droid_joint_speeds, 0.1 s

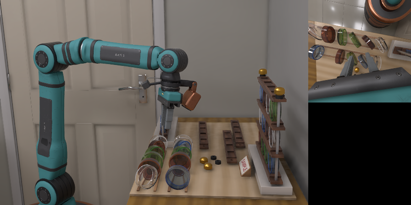R joints 10 1 93 -6 92 -46, 630 -124 156, -12 -8 -99, -58 81 0, 36. Camera 1047 -1423 560, -32 92 -23, 95 33 -3

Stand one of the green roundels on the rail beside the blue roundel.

[0.48, -0.06, 0.22, 0.21, -0.41, 0.20, 0.68]
